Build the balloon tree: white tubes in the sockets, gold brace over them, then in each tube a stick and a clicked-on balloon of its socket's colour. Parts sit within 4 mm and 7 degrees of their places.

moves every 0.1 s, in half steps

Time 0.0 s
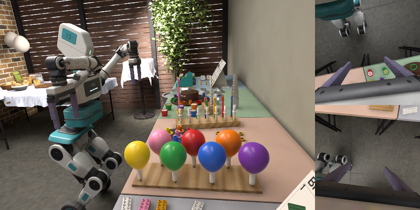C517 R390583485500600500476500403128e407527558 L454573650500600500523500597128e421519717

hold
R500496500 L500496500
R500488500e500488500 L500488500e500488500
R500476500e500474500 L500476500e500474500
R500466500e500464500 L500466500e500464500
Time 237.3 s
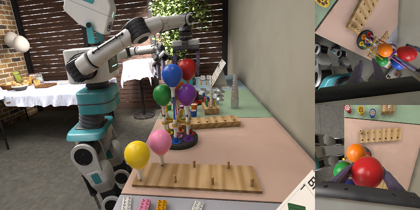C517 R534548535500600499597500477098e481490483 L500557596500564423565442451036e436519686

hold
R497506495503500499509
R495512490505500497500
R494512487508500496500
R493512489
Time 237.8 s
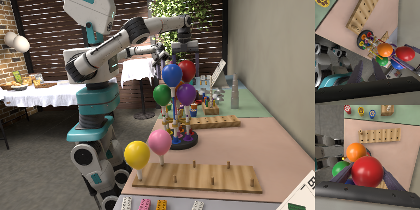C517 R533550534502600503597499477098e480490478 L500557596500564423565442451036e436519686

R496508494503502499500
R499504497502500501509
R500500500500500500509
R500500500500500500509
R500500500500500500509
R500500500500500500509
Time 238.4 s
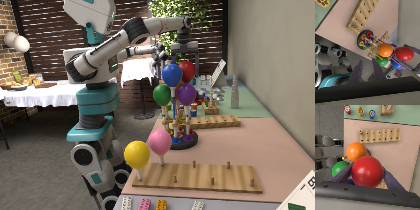C517 R532550533502600504597499477099e480491475 L500557596500564423565442451036e436519686

hold
R500500500500500500509
hold
R503500505497500501500
R506500508495500503500
R507500511492500504500
R507500511492500504500
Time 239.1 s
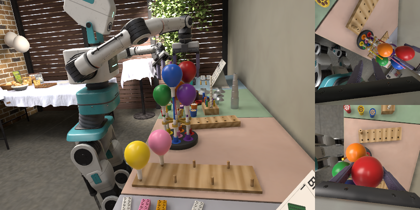C517 R533550535500600500597500477099e481491480 L500557596500564423565442451036e436519686

hold
hold
hold
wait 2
R499500502500500500529
hold
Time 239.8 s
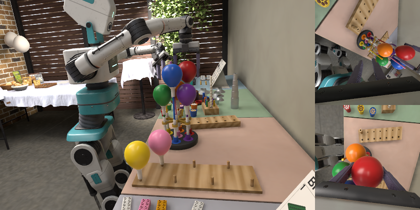C517 R534550535500600499597500477099e481491483 L500557596500564423565442451036e436519686

R500500500
hold
hold
hold
hold
hold
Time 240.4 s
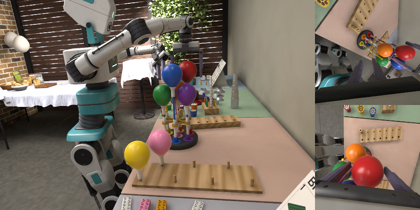C517 R534550535500600499597500477128e481491483 L500557596500564423565442451036e436519686

R500480500
R499456497
R492428491
R485414480500498500500
R475418462
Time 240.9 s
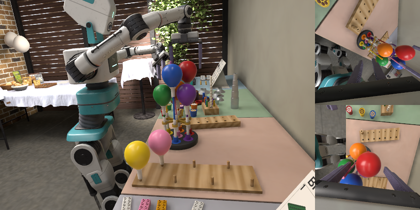C517 R532536533500600499597500477128e479486484 L500557596500564423565442451036e436519686

R463436441e466460449
R451466425e455462420
R444494414e455478401
R443518411502498501500e457500395
R444532414
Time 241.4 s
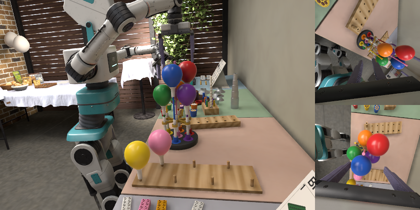C517 R521529516500600499598499478128e467479461 L500557596500564423565442451036e436519686

R446542417
R449546420
R450554422499498502500
R450556422
R450558422
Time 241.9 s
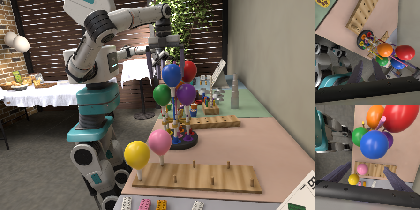C517 R505543491500600500598500479128e454488437 L500557596500564423565442451036e436519686

R451560425
R451562427499498502500
R453562427
R453564427
R453566427
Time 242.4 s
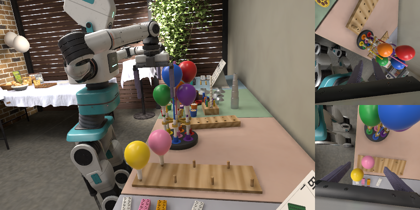C517 R492560471500600500598500480128e437504421 L500557596500564423565442451036e436519686

R453566427
R454566430500498500500
R456568430
R456568430
R457568433497498501500
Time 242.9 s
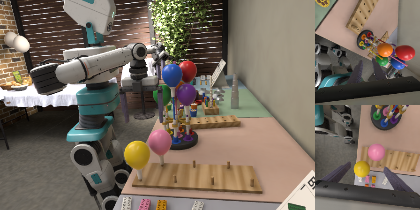C517 R481576454500600501598500481128e415523413 L500557596500564423565442451036e436519686

R460566438
R468556451
R477544467
R491532484
R497522495
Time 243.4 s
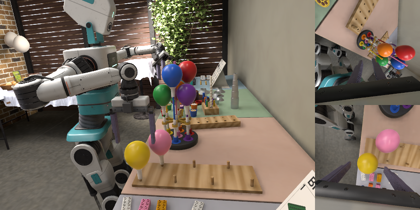C517 R472592441500600501598500482128e402532414 L500557596500564423565442451036e436519686

R501514498
R500508500
hold
hold
hold
hold
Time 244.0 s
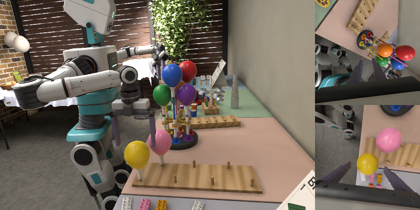C517 R472594441500600500598500482128e401532414 L500557596500564423565442451036e436519686

R502514501
R502528501
R500540500
R500546500
R499548502
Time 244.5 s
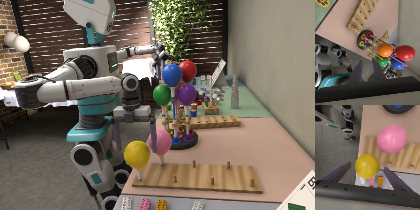C517 R472602441500600500598500482128e402531414 L500557596500564423565442451036e436519686

R501548503
R502544501501498498500
R500536500501498498460
R500522500500500500460
R500510500500500500460
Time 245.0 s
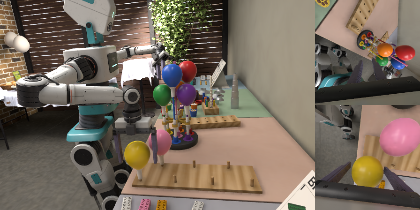C517 R472613441500600500599500483128e403530414 L500557596500564423565442451036e436519686

hold
R499500502500500500460
R499498502500500500490
R500500500500500500490
R500500500500500500490
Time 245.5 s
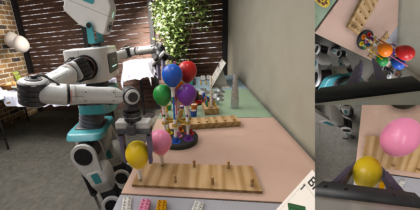C517 R472613441500600500599500483090e403530414 L500557596500564423565442451036e436519686

R500500500500500500490
R500500500500500500490
R500500500500500500490
R500500500500500500490
R500500500500500500490
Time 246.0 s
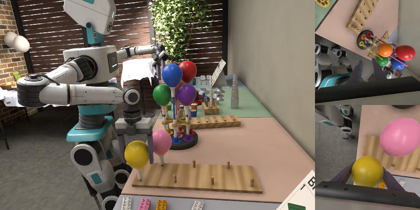C517 R472613441500600500599500483096e403530414 L500557596500564423565442451036e436519686

R500500500500500500490
R500500500500500500490
R500498500
R500490500
R500478500
R500468500
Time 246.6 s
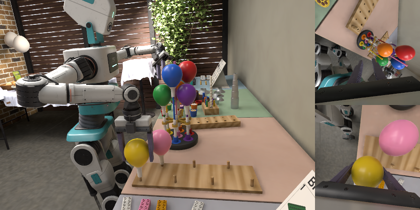C517 R472610441500600500599500483098e403530414 L500557596500564423565442451036e436519686

R499460502
R499448516500496500500
R496436532500492500500
R496422549500488500500
R497414560499484502500
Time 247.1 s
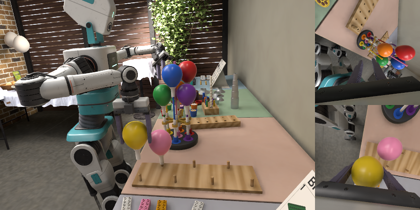C517 R471595447501600500599499488098e403530414 L500557596500564423565442451036e436519686

R497412566501482503500
R500414570502484501500
R502414570502484501500
R506416571502484501500
R509418575502484501500
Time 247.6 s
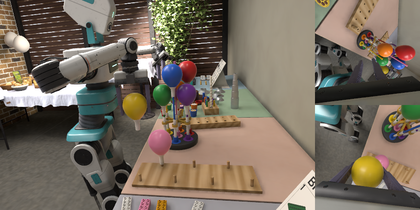C517 R472569468501600500600499506098e419520414 L500557596500564423565442451036e436519686

R510420577502484501500e577430522
R512422578502484501500e574422531
R515424581502484501500e573422539
R519428582502484501500e572426549
R523432583502484501500e568428556
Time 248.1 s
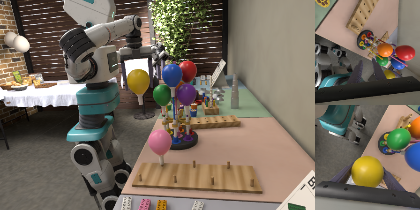C517 R476548490500600500598500521098e440500423 L500558596500564423565442451036e436519686

R526436587500484500500
R530438588501484498500
R534444589503484499500
R540450589503484499500
R546460591502484501500
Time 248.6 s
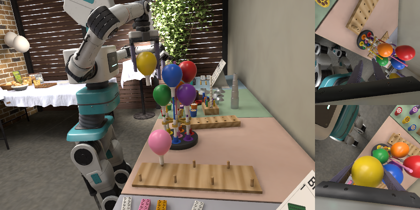C517 R485533514500600500594500535098e457484443 L500557596500564423565442451036e436519686

R549470594500484500500
R555484594501484498500
R559500589501484496500
R560524579503486499500
R556544565503486499500
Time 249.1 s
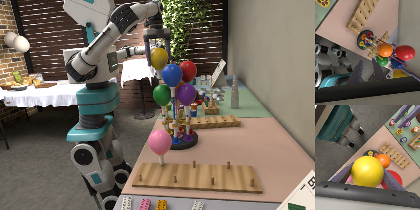C517 R500533538499600500587501549098e471480468 L500557596500564423565442451036e436519686

R540552543501488498500
R521548520501492496500
R507538504
R503526499
R501516498e499500497
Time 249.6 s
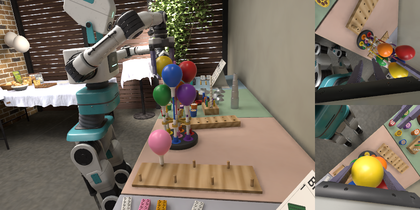C517 R504543542501600501585499553098e476485472 L500557596500564423565442451036e436519686

R501510498
hold
hold
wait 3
R500502500
R500506500
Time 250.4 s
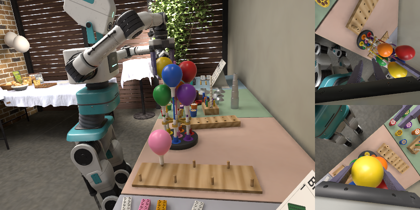C517 R504544542501600501585499553098e476485472 L500557596500564423565442451036e436519686

R500514500
R500522500
R497520501
R499514502
hold
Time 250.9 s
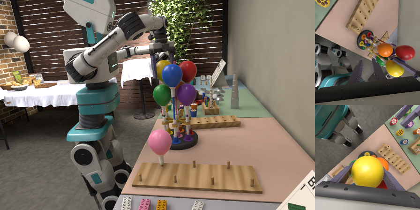C517 R504548542501600501585499553098e476486471 L500557596500564423565442451036e436519686

R500502500
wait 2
R500508500
R500516500
R501520498499500502500
R501520498499500504500
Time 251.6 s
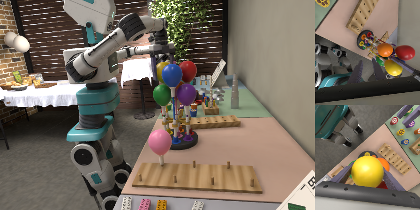C517 R504550542500600501585499553098e477487471 L500557596500564423565442451036e436519686

R499528497
R499538496499500504500
R500544494498500506500
R500552494
R500552494496498505500
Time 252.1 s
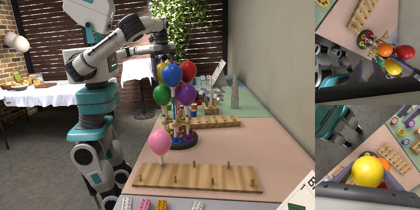C517 R504551542499600501585500553098e477488471 L500557596500564423565441451036e436519686

hold
hold
R499538496
R499526497497500501500
R500512500500500500500
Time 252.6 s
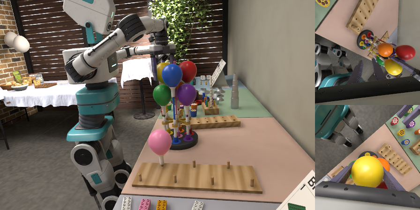C517 R504551542500600501585500553098e477488471 L500558596500564423565442451036e436519686

R499500502500500500500
R499490502
R499484502
R500486500
R500492500
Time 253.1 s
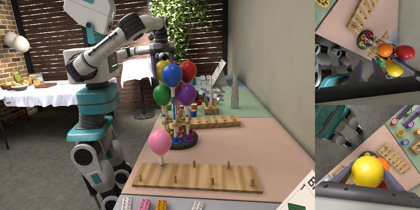C517 R504548542500600501585500553098e477487472 L500557596500564423565442451036e436519686

hold
hold
hold
R504504501499500502509
R508508503499500504500
R508510503499500504500
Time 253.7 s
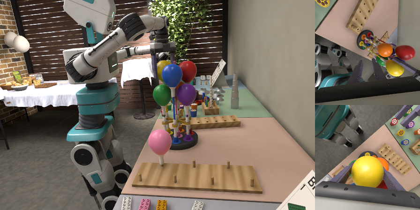C517 R505549542498600500585501553098e477487473 L500557596500564423565442451036e436519686

R507508504499500504500
R507508504499500504509
R507508504499500504509
R504506501499500504509
R502502501499500502509
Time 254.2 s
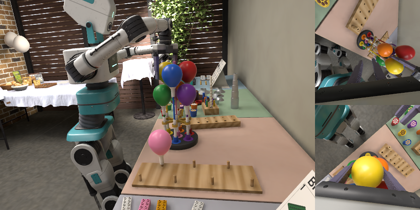C517 R506551543494600499585505553099e479489475 L500557596500564423565442451036e436519686

R500500500500500500509
R500500500500500500509
hold
hold
R496500499501500498509
R492500497501500496500
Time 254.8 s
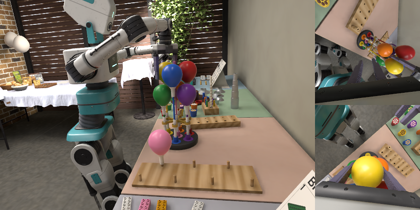C517 R506551543495600500585504553099e479489475 L500557596500564423565442451036e436519686

R491500495502500494500
R491500495504500495500
R491500495503500497500
R492500497501500496500
R496500499
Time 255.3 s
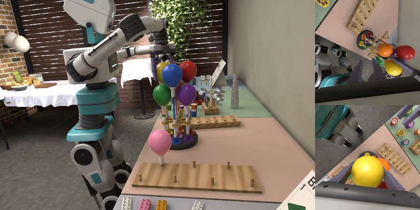C517 R504551542500600502585499553099e477488471 L500557596500564423565442451036e436519686

R498500499
hold
hold
hold
R500500500500500500529
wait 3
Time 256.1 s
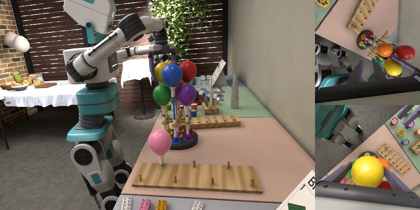C517 R504551542500600502585499553128e477488471 L500557596500564423565442451036e436519686

hold
hold
hold
hold
hold
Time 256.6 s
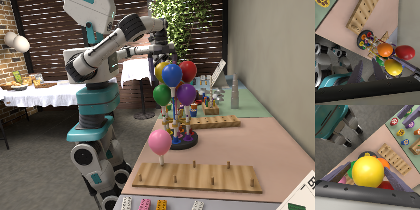C517 R504551542500600502585499553128e477488471 L500557596500564423565442451036e436519686

hold
hold
hold
hold
hold
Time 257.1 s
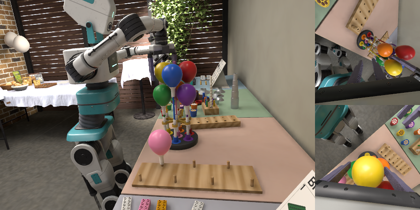C517 R504551542500600502585499553128e477488471 L500557596500564423565442451036e436519686

hold
hold
hold
R505488497501500496500
R509472492504498495500
R511442487504498493500
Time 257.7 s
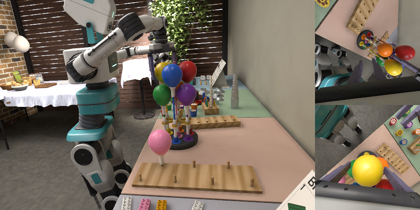C517 R504549542501600502585498553128e476487469 L500557596500564423565442451036e436519686

R511420480503498492500
R517418461503498492500
R525430437502500494500
R533454414501500496500
R534480404501500496500
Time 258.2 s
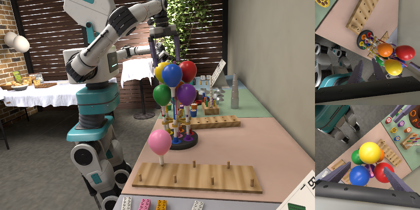C517 R510529528508600506583490554128e470483461 L500557596500564423565442451036e436519686

R535504400
R533522401499498497500
R530540404e477530442
R521556410
R510568419
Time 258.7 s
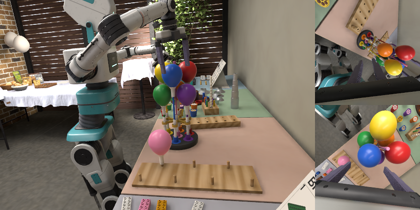C517 R518536502509599506583489555128e464491444 L500557596500564423565442451036e436519686

R497578427
R482584439497498501500
R470588446497498503500
R460588451
R452586454497500503500
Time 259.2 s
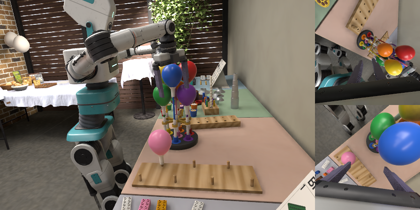C517 R513559485508600505582491556128e454504429 L500557596500564423565442451036e436519686

R448582455496498505500
R446580453498498506500e449534464
R448580449498500506500
R453580446496500505500
R460578449496500505500
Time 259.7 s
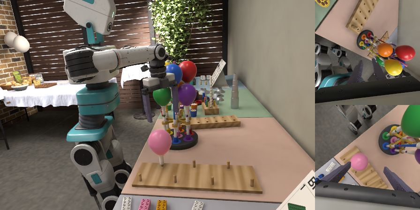C517 R499582472504600502582496557128e440515420 L500557596500564423565442451036e436519686

R468574456498498506500
R478560470498498506500
R489546484496500505500
R498532493
R501522498
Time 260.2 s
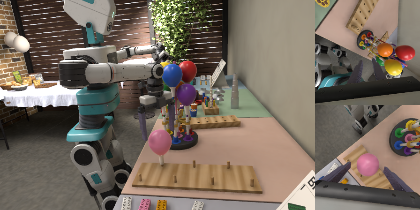C517 R494597465500600500582500558128e436520417 L500557596500564423565442451036e436519686

R500514500
R500508500
R500504500
R500502500
hold
